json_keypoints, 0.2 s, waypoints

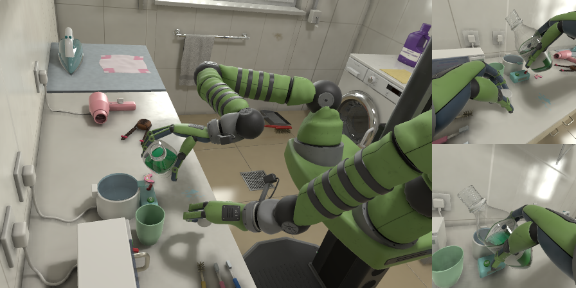R 649 -67 139, 55 7 -83, 70 -59 41, 82, tips 16 -4 146, 23 92 145, 6 92 145. L 558 70 72, 4 -59 -80, -98 15 -16, 34, tips 15 -21 148, 23 -70 144, 6 -70 143. Camera 822 614 704, -35 -75 -56, -94 32 15
{"right": {"points": [582.8, -76.0, 238.9, 613.3, -37.1, 118.3, 684.2, -97.2, 159.7], "thumb": [15.6, -4.5, 146.3], "index": [22.7, 92.1, 145.3], "middle": [5.9, 92.4, 145.2]}, "left": {"points": [553.9, 140.9, 168.5, 532.1, 73.7, 67.8, 584.6, 65.4, 76.3], "thumb": [15.0, -21.0, 148.4], "index": [22.6, -69.8, 144.0], "middle": [5.5, -69.9, 143.3]}}

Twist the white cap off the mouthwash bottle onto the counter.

{"right": {"points": [583.8, -75.0, 235.2, 615.0, -49.8, 114.1, 676.6, -98.1, 150.9], "thumb": [16.6, 15.6, 149.2], "index": [21.4, 67.4, 142.3], "middle": [5.7, 80.3, 143.0]}, "left": {"points": [553.4, 141.0, 126.7, 539.1, 72.8, 27.1, 576.8, 66.8, 33.2], "thumb": [17.5, -46.5, 146.6], "index": [20.3, -46.9, 135.1], "middle": [5.7, -61.0, 140.3]}}
